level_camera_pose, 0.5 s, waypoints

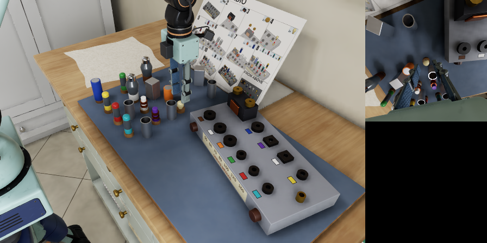R -7 509 718, 0 100 0, 54 0 -84, 41. Base. Camera 600, 0 66 75, 100 0 0
R498627429500600500554500416041 B500500500

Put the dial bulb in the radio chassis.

R498636429
